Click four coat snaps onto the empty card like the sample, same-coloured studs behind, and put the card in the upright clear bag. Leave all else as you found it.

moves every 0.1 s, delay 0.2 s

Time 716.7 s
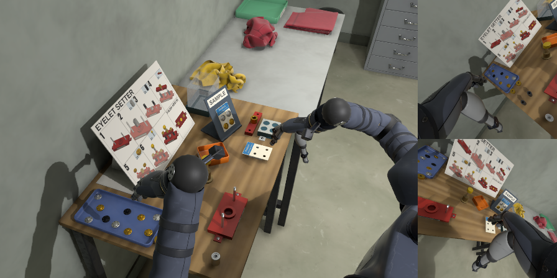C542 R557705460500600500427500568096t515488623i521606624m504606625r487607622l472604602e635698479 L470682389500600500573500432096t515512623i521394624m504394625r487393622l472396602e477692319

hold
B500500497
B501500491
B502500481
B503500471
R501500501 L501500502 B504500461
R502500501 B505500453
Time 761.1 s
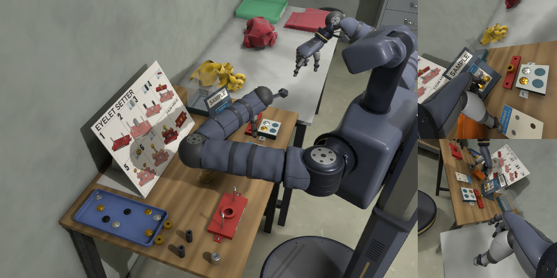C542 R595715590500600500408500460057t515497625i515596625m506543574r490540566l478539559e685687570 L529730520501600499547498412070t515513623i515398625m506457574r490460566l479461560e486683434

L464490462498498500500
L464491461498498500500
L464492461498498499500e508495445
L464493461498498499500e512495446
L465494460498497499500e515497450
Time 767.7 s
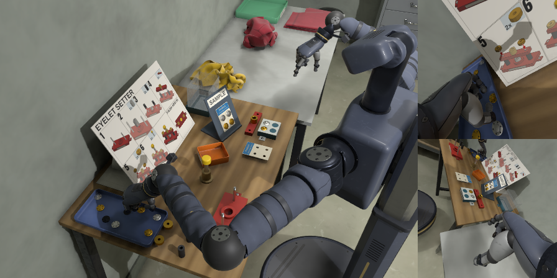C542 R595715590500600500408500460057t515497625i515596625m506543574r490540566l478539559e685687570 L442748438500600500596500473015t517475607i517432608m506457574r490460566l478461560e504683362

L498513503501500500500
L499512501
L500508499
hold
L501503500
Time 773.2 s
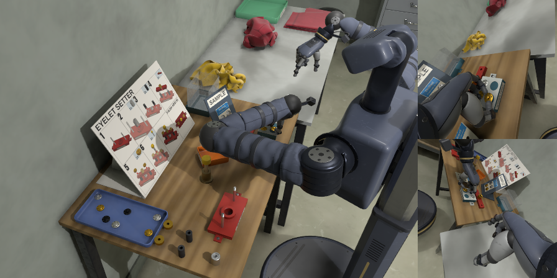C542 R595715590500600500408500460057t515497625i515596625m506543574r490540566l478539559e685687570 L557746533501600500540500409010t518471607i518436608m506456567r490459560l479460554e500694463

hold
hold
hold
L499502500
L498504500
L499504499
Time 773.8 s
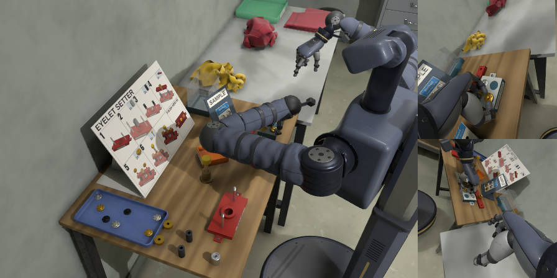C542 R595715590500600500408500460057t515497625i515596625m506543574r490540566l478539559e685687570 L557746533501600500540500409010t518471607i518436608m506456568r490458560l479460554e500694463

L500502499
L500501500
hold
hold
hold
L500500500500498500500i500502499
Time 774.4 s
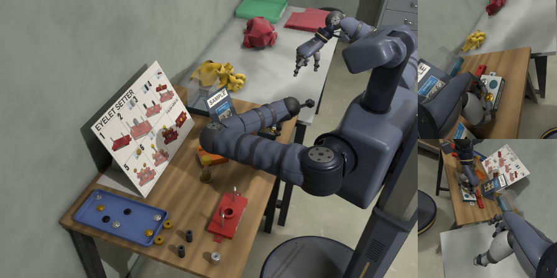C542 R595715590500600500408500460057t515497625i515596625m506543574r490540566l478539559e685687570 L557748533501600500540500409010t518471607i518436608m506456568r490458560l479460554e500695463

L500499500500497500500t500499500i500500501
L500497500t500502500i500498500
L500494499500499501500t500504501i500497500
L500487499t499506500i499494499m500500501l500500501
L500481500t498512500i498487499m500500503r500500502l500500502e499487502
L500476500t497515508i498481511m500501505e497483501
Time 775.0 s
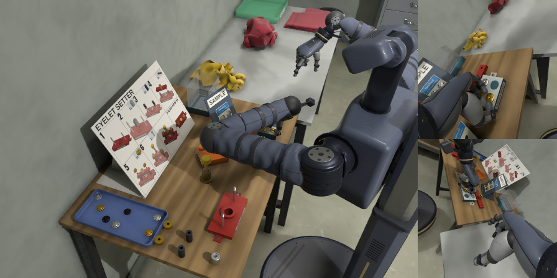C542 R595715590500600500408500460057t515497625i515596625m506543574r490540566l478539559e685687570 L557747532500600500543500410012t518472607i518435608m506456568r490458560l479460554e501695463

L498475498t498518516i498477518l500500502e498484500
L487481491t498525516i499478515m500500503r500500502l500500502e489488487
L473488482500499499500t499523508i500484505m500500502
L463490475499497499500t500516501i500488499r500500502l500500502
L457489471499495499500t501508498m500500501r500500502
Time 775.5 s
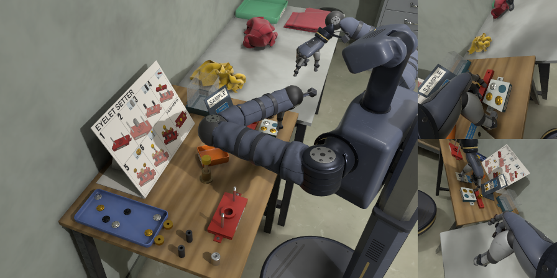C542 R595715590500600500408500460057t515497625i515596625m506543574r490540566l478539559e685687570 L555735531500600500543500410049t515496622i515406625m506457573r490458562l478460557e498687462

L455490470499495499500e479492450
L455490469498495499500r500501501l501501501e481490446
L455489469498495499500r500501501e486490446
L456489470499495499500
L456490469499495500500
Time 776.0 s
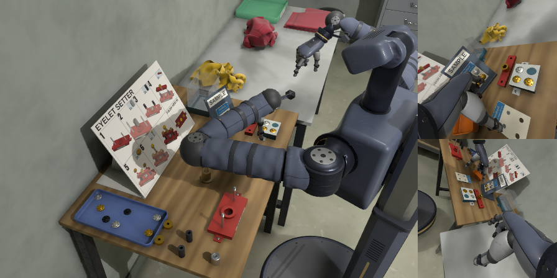C542 R595715590500600500408500460057t515497625i515596625m506543574r490540566l478539559e685687570 L532730516502600499550498414072t515512623i515394624m506457574r490459565l478460559e487684437

L455490469498495500500
L456490469498495499500
L456491468499495499500
L456492467499495499500
Re500501500 L457493466498495499500e511495454
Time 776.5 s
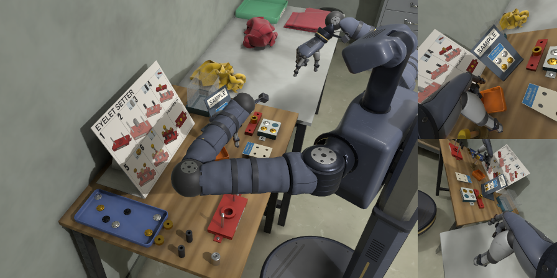C542 R595715590500600500408500460057t515497625i515596625m506543574r490540566l478539559e685686570 L509724499504600497558495419072t515513623i515394624m506457574r490460566l479461560e485681407

L458494465498495500500e513494457
L459495464499495500500
L460497463499495499500
L460498461499495499500
L461499461499495499500
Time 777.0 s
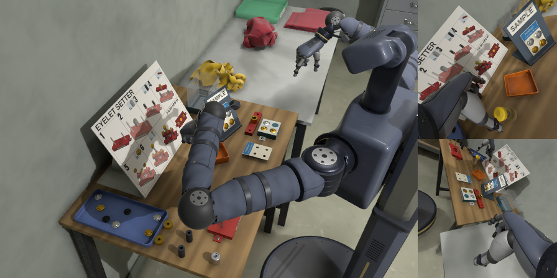C542 R595715590500600500408500461057t515497625i515596625m506543574r490540566l478539559e685687570 L486720480506600495565493425072t515513623i515394624m506457574r490460566l479461560e491679383

L463501460498495499500
L464502460498495500500
L463504459499495500500
L461506461499495499500
L459507464499495499500
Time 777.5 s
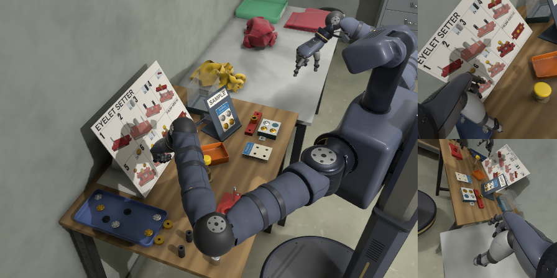C542 R595715590500600500408500460057t515497625i515596625m506543574r490540566l478539559e685687570 L465720458508599494572490431072t515513623i515394624m506457574r490460566l479461560e500680367

L455510471498495500500
L452512480498495500500
L451516494499495499500e483502521
L451519506499495499500e478501529
L453521515
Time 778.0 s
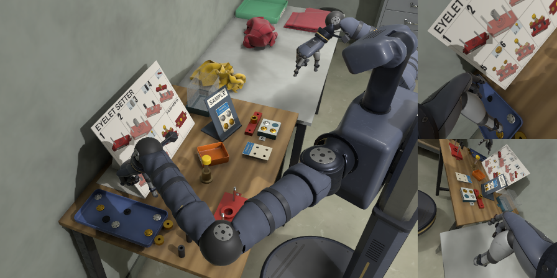C542 R595715590500600500408500460057t515497625i515596625m506543574r490540566l478539559e685687570 L442725440511599492578487438072t515513623i515394624m506457574r490460566l479461560e502681364

L457521519
L466520517
L476518512
L487515507
L496511503
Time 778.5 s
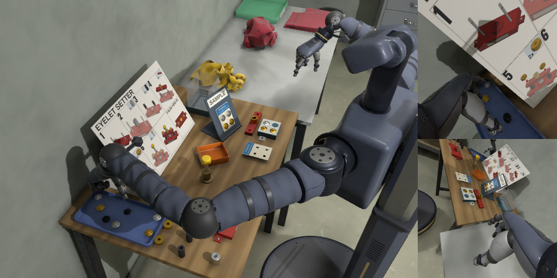C542 R595715590500600500408500461057t515497625i515596625m506543574r490540566l478539559e685687570 L418736446513599492580485442072t515513623i515394624m506457574r490460566l479461560e491683383

L500507501
hold
hold
hold
hold
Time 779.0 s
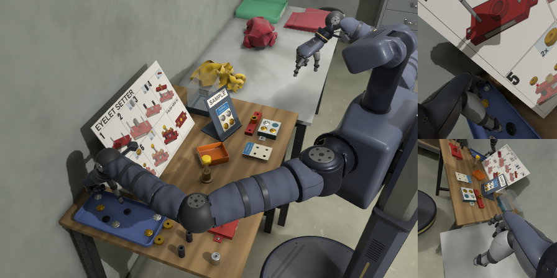C542 R595715590500600500408500460057t515497625i515596625m506543574r490540566l478539559e685687570 L415741448512599492580486442072t515513623i515394624m506457574r490460566l479461560e490685387

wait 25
L500506499
L501512499
L501512499
L500507500
L500504500
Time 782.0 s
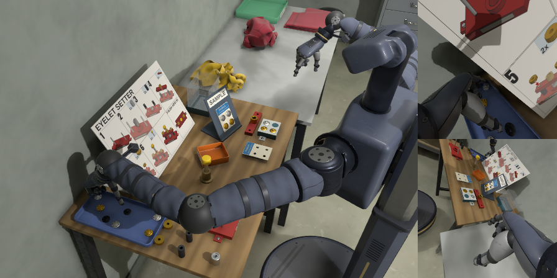C542 R595715590500600500408500460057t515497625i515596625m506543574r490540566l478539559e685687570 L415744447512599492580486442072t515513623i515394624m506457574r490460566l479461560e490686386

L500502500
L500501496
L500500493
L500500491
L500500491
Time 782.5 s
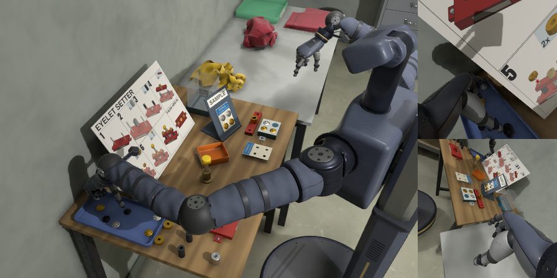C542 R595715590500600500408500460057t515497625i515596625m506543574r490540566l478539559e685687570 L415746447512599492580486442072t515513623i515394624m506457574r490460566l479461560e490687386

L500500491
L501499492
L501499495
L500500498
hold
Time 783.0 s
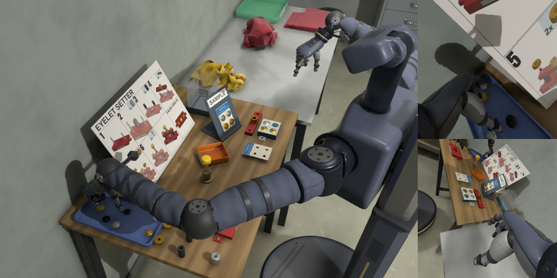C542 R595715590500600500408500460057t515497625i515596625m506543574r490540566l478539559e685687570 L415746443512599492580486442072t515513623i515394624m506457574r490460566l479461560e491687383

hold
L500496501
L499491501500499500500
L495486496500498500500
L492484491500497500500
L494491493500497500500
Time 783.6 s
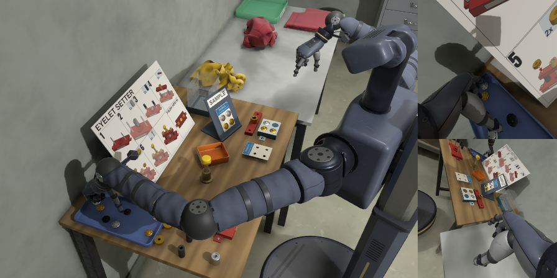C542 R595715590500600500408500460057t515497625i515596625m506543574r490540566l478539559e685687570 L415744442512599492580486442072t515513623i515394624m506457574r490460566l479461560e491686383

L497500498
L499503500
L500502500
hold
hold
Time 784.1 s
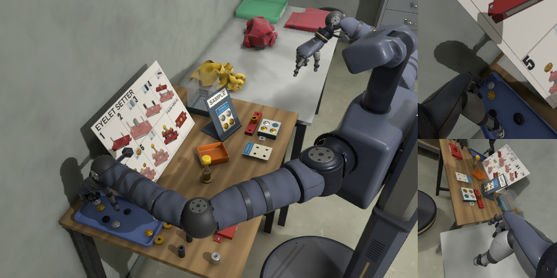C542 R595715590500600500408500460057t515497625i515596625m506543574r490540566l478539559e685687570 L413741440512599493582486445072t515513623i515394624m506457574r490460566l479461560e491686383

hold
hold
L500506500
L501511500
L501511500
L500508500
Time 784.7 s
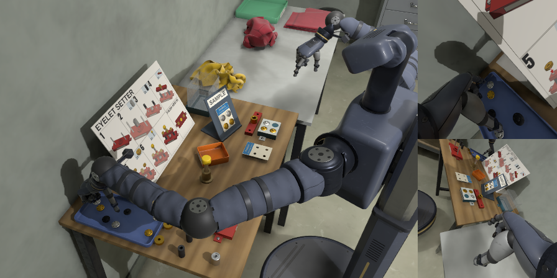C542 R595715590500600500408500460057t515497625i515596625m506543574r490540566l478539559e685687570 L413743440512599492582486445072t515513623i515394624m506457574r490460566l479461560e491686383

L500505500
L501502501
L504501500
L508500499
L509500499
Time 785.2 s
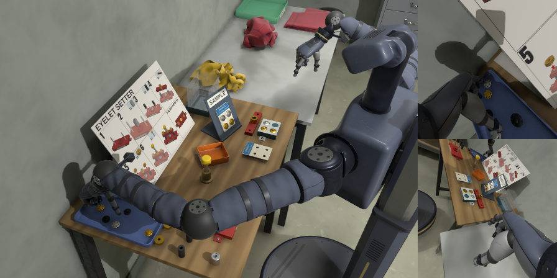C542 R595715590500600500408500460057t515497625i515596625m506543574r490540566l478539559e685687570 L413746440512599493582486445072t515513623i515394624m506457574r490460566l479461560e491687383

L510500500
L510500500e503494492
L509500500e503494493
L509499500e504499493
L509500499e504500493
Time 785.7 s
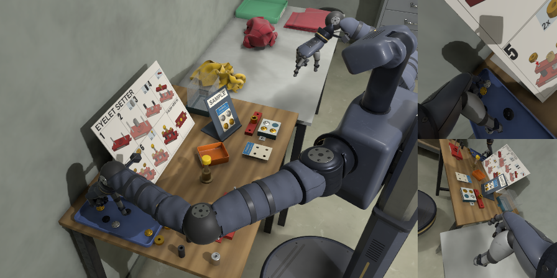C542 R595715590500600500408500460057t515497625i515596625m506543574r490540566l478539559e685687570 L418746440512599492582486445072t515513623i515394624m506457574r490460566l479461560e493686379

L505500499
hold
hold
hold
hold
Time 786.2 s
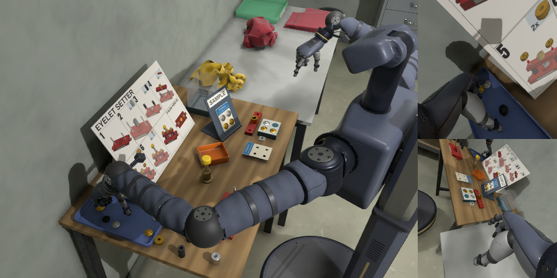C542 R595715590500600500408500460057t515497625i515596625m506543574r490540566l478539559e685686570 L421746440512599492582486445072t515513623i515394624m506457574r490460566l479461560e494685377

L499495500t500486502i500507502
L497492502500500501500t500483500i500512502
L489495509502501504500t500483497
L482500516505502507500t500488491i500512496
L481503517506503507500t500488484i500511491
L483503514505502507500t500490486i500512484
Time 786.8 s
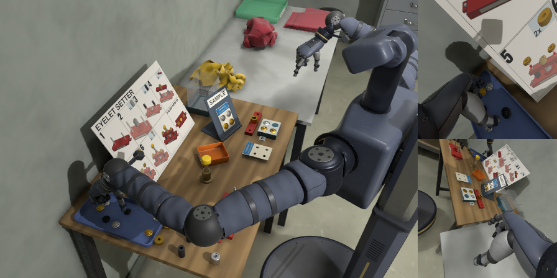C542 R595715590500600500408500460057t515497625i515596625m506543574r490540566l478539559e685686570 L419744441509599494582489444051t516497623i515405626m506457574r490460566l479461560e493685378

L490505508t501488490i501511485
L497508503t501489497i501510491
L500507500t501494499i502511497
Li501505500
L500501499i501505500
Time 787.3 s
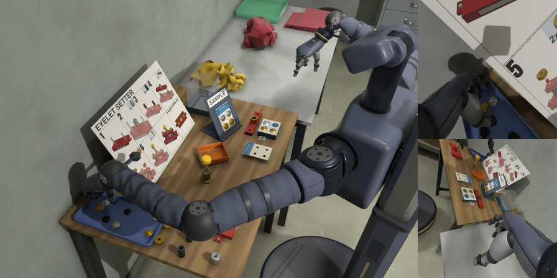C542 R595715590500600500408500460057t515497625i515596625m506543574r490540566l478539559e685686570 L411747448501600500581499442024t517479607i516424608m506457574r490460566l479461560e491688383

Li500502500
hold
Li500502499
L500501500t500498500i500500499
L499507498i500502499
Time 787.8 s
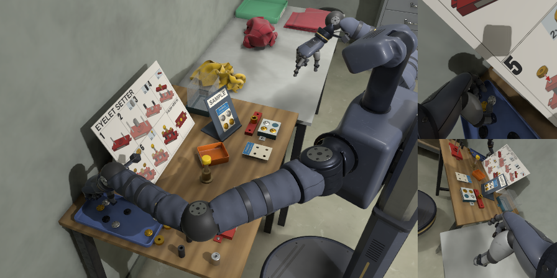C542 R595715590500600500408500460057t515497625i515596625m506543574r490540566l478539559e685686570 L411748447501600500581500442018t517477606i517431608m506457574r490460566l479461560e491688383

L499513497t500496499i501504499m500500497r500500497l500500498
L499513498t500499500i500499501m499500500r500500501l500500501
L500511499m500500501r500500501l500500501
L500507500i499497501m500500502l500500501
L500503500
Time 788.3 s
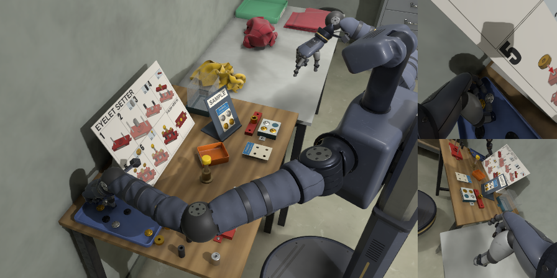C542 R595715590500600500408500460057t515497625i515596625m506543574r490540566l478539559e685686570 L411752446501600500581499442014t517474606i518433607m506457573r490460565l479461559e491690383

L500503500
hold
hold
Lt500495500i500504501
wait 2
Li501504500
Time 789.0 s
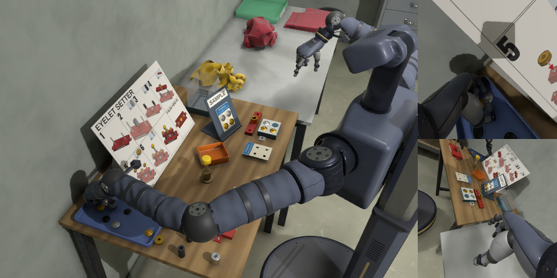C542 R595715590500600500408500460057t515497625i515596625m506543574r490540566l478539559e685686570 L411753447500600500581500442012t517473606i517434607m506457574r490460566l479461560e491690383

Lt500502500i500501500
Lt501499499i501503499m500500498r500500498l500500498
Lt501497498i501504498m500500497r500500497l501500497
Li500503499m500500497
L501501500t500496499i500505499m500500497r500500497l501499497
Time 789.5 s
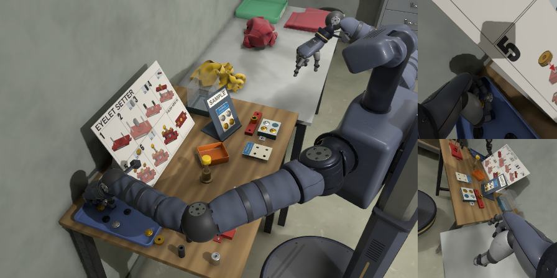C542 R595715590500600500408500460057t515497625i515596625m506543574r490540566l478539559e685686570 L411753447500600500581500442010t517471606i518436607m506457573r490460565l479461559e491690383

L501499500m500500497r500500497
L500495500m500500497l500500498
L500489500m500500497r500500497l500500498
L506484497500501500500
L518482491m500500497r500500497l500499498
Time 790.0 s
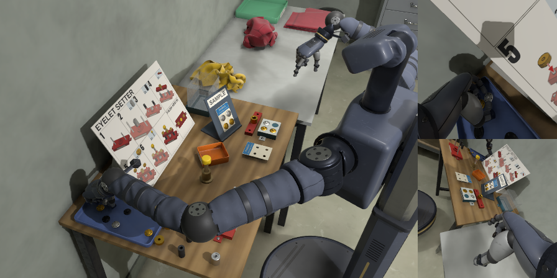C542 R595715590500600500408500460057t515497625i515596625m506543574r490540566l478539559e685686570 L411752447501600500581499442009t518471607i518436608m506457569r490460561l479460555e491690383

L531480488500502500500
L541476488500504500500m500500497r500499498l500499498
L547475492500505500500
L549475499501505500500
L550477507500505499500m500499499r499499499l500499499
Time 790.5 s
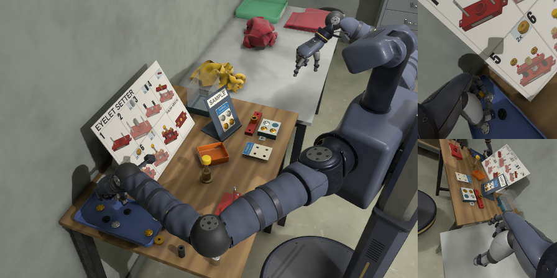C542 R595715590500600500408500460057t515497625i515596625m506543574r490540566l478539559e685686570 L425741442500600500579500438009t518471607i518436608m506456565r491459558l479459552e498685371

L549479514500505499500
L547482522500505499500
L545484528500505499500m500499499r500499499
L542486534500506499500
L540489537500506499500
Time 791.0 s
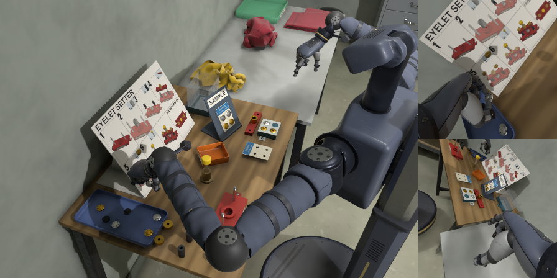C542 R595715590500600500408500460057t515497625i515596625m506543574r490540566l478539559e685686570 L451730449499600500573501432010t518471607i518436608m506456563r490458556l478458551e506681360

Re500500501 L538492539500505499500e484499520
L538494539500505499500
L538495539500505500500
L540498539500505499500
L541499538500505499500
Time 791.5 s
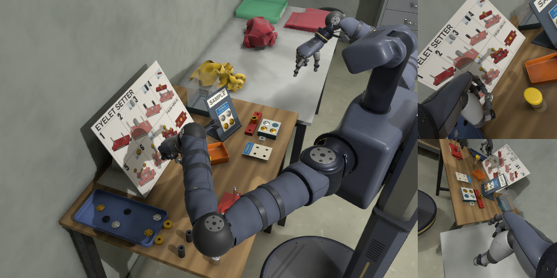C542 R595715590500600500408500460057t515497625i515596625m506543574r490540566l478539559e685686570 L471725467500600500567500425010t518471607i518436608m506455562r490458556l478458551e499681369

L541500537500505500500
L541502536501505500500
L541504536501505500500e486501546
L542505535500506500500e488501549
L542506535500506500500e491503552
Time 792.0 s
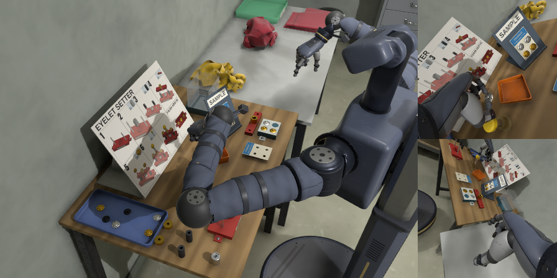C542 R595715590500600500408500460057t515497625i515596625m506543574r490540566l478539559e685686570 L495725490500600500559500419010t518471607i518436608m506455562r490458556l478458551e489683389

L543508534500505499500e494507552
L543509533500505499500e498505554
L543510532500505500500
L543510532501505500500
L544511532501505500500
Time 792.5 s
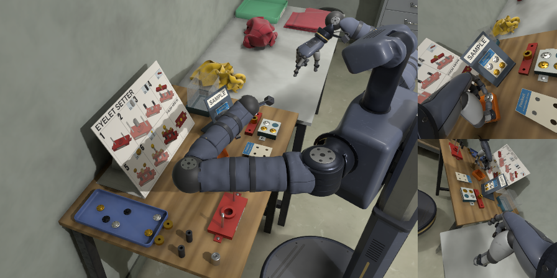C542 R595715590500600500408500460057t515497625i515596625m506543574r490540566l478539559e685686570 L518729508501600500550499414010t518471607i518436608m506455562r490458556l478458551e484685417

L543512532500505500500
L543512532500505500500e518506552
L543513532500504500500
L542513531501503500500
L541514530
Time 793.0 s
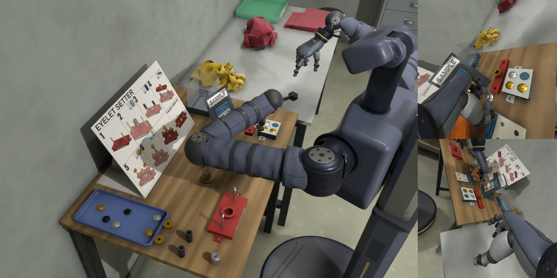C542 R595715590500600500408500460057t515497625i515596625m506543574r490540566l478539559e685687570 L541735526500600500542500409010t518471607i518436608m506455562r490458556l478458551e490690446

L536513526
L528513520e522507527
L518512513e515504517
L508511505
L501508500
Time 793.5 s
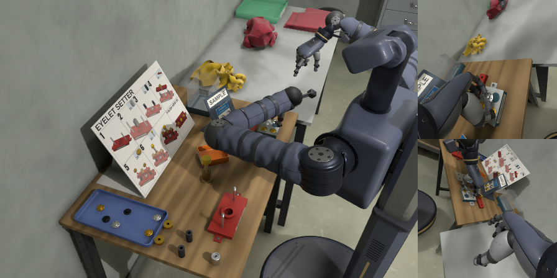C542 R595715590500600500408500460057t515497625i515596625m506543574r490540566l478539559e685686570 L560743540500600500541500409010t518471607i518436608m506455562r490458556l478458551e504695467

L499504499
L500502500
L500501500
hold
hold
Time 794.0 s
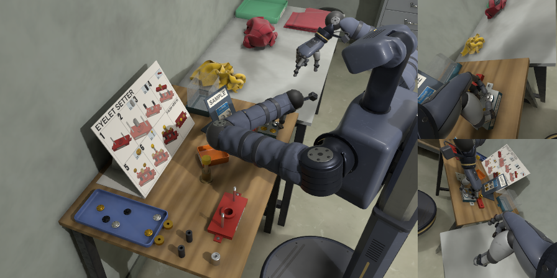C542 R595715590500600500408500460057t515497625i515596625m506543574r490540566l478539559e685686570 L561746541500600501541500409010t518471607i518436608m506455562r490458556l478458551e506697469

hold
L499502499
L498505499
hold
L499502500
L500501500
Lt498497498r500499500
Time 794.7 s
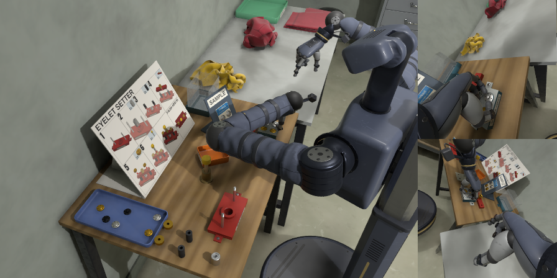C542 R595715590500600500408500460057t515497625i515596625m506543574r490540566l478539559e685686570 L560747541500600501541500409010t518471607i518436608m506455562r490458556l478458551e505698468

hold
hold
L500500500499498500500t500498499i500503499
L500499500499497500500t501500500i500501500r500501500
L500498500500498500500t501502500i500499500
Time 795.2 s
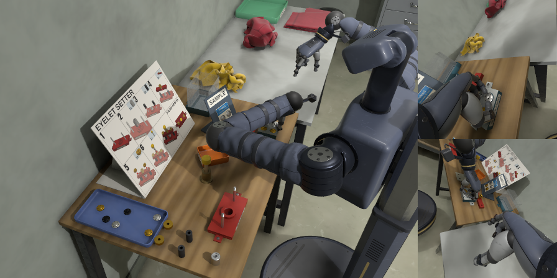C542 R595715590500600500408500460057t515497625i515596625m506543574r490540566l478539559e685686570 L560748541500600501541500409010t516471607i518436608m506455562r490457556l478458551e505698468

L500497500t501504501i500497500
L500494499t500504500i500496500
L498491498i500496500m500501505r500501504l500502504
L488490491500499500500m500502507l500501503
L476490482500497500500m500501508r500501507l501502506
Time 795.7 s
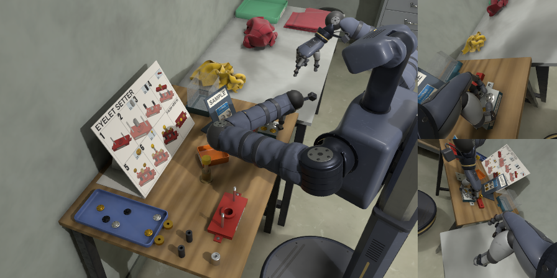C542 R595715590500600500408500460057t515497625i515596625m506543574r490540566l478539559e685686570 L560746541500600500543500410015t517474607i518434608m506455562r490458556l478458551e506698469

L466489474500494500500m500500506r500501505l500500503e477492471
R498500497 L461488471500490500500m500500505r500501505l500500503e476490467
R494501489500497500500 L459487470500489500500r500500502l500500502e477490464
R487504479500494500500 L459488470499489500500r500500502
R479507468500490500500 L459488469499488500500l501501502
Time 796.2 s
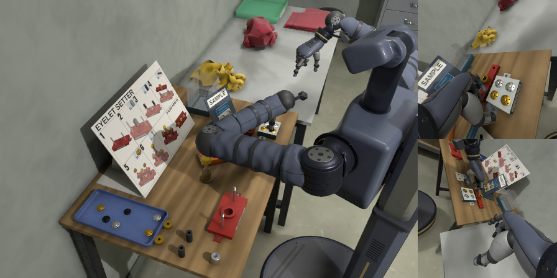C542 R595715590500600500408500461057t515497625i515596625m506543574r490540566l478539559e685686570 L547740531500600501551500414016t517475607i518431608m506456572r490460564l478460557e496694457

R474508460500488500500 L459487469500488500500
R472508456500487500500 L459488469500489500500e486491457
R472508455500487500500 L459488470499489500500e488488457
R472509456499487500500 L459488470499489500500e492489458
R472509456499487500500 L459488470499489500500e494493456
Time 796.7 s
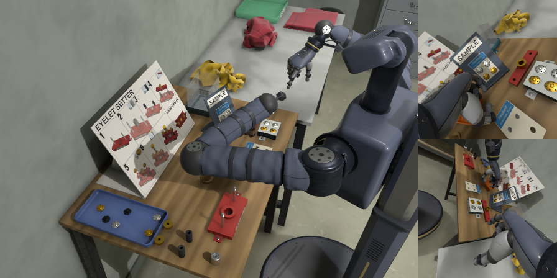C542 R584719572500600500417500444057t515497625i515596625m506543574r490540566l478539559e676695574 L524734514500600501568500427016t517475607i518431608m506457574r490460566l479461559e487690435

R472509456500487501500 L459489469499489500500e497494456
R471508456500487501500 L459490468500488500500e500492457
R472509456500487500500 L460491468500488501500e502491459
R472509455500487500500 L460492468500489501500
R472510456499488501500 L459494468499489500500
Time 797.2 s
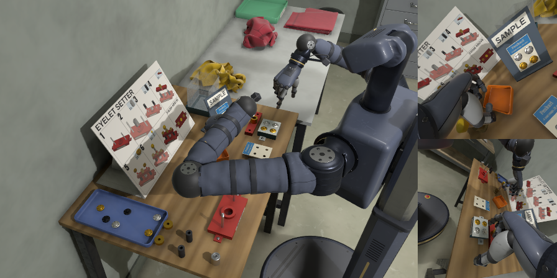C542 R569724548500600500433500426057t515497625i515596625m506543574r490540566l478539559e654706578 L502727497501600500582500443016t517475607i518431608m506457574r490460566l479461559e484685411

R472511457499488501500 L459496467499488500500
R473513457500487500500 L460500467500488500500
R473516458500487500500 L461504466500489500500
R475519460500490501500 L461507465500489500500
R477520464500493501500 L462508465500489501500e513497471
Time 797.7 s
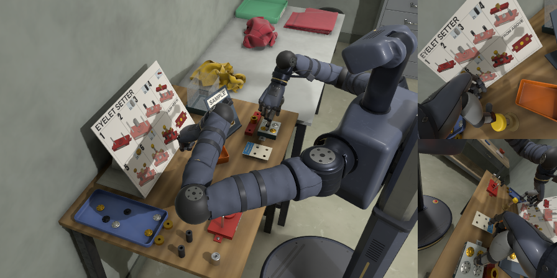C542 R554730524500600499453499412057t515497625i515596625m506543574r490540566l478539559e628715575 L481725479501600500593500463016t517475607i518431608m506457574r490460566l479461559e488684390

R483519472499496501500 L463509465500489501500
R488517480 L463510465500488500500
R494513490 L464512465499488500500
R498507497500500500500 L463511466499489501500
R500503500 L463512465500489501500
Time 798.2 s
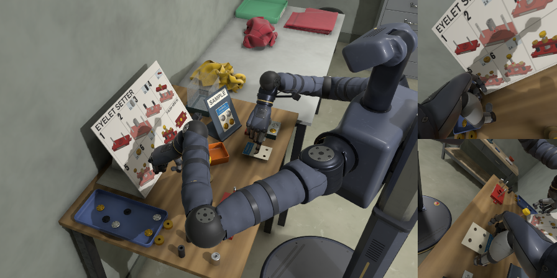C542 R543740507500600499464499407057t515497625i515596625m506543574r490540566l478539559e613721567 L460730460501600501599499483016t517475607i518431608m506457574r490460566l479461559e495683375

R501502501 L464512465500488500500
L464513465500489500500
L464513466500491501500
L465514466500494501500
L467515468
